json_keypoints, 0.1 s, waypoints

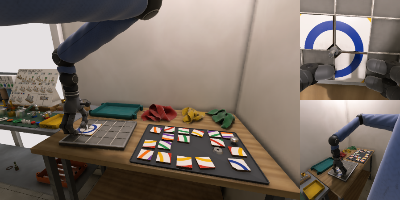R 552 105 33, 0 0 -100, -90 -44 0, 50, tips 0 -36 160, 15 36 162, -15 36 162. Base. Camera 225 -571 390, 79 54 -29, 56 -83 -1
{"arm": {"points": [551.6, 105.5, 153.3, 583.3, 120.8, 33.3, 520.6, 90.2, 33.2], "thumb": [0.0, -36.5, 160.4], "index": [15.2, 35.8, 161.7], "middle": [-15.2, 35.8, 161.8]}, "base": [0.0, 0.0, 0.000]}

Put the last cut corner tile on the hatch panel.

{"arm": {"points": [552.6, 101.7, 175.2, 584.2, 116.8, 55.3, 521.5, 86.3, 55.2], "thumb": [0.0, -36.1, 159.9], "index": [15.2, 35.9, 162.1], "middle": [-15.2, 35.9, 162.2]}, "base": [0.0, 0.6, 0.000]}
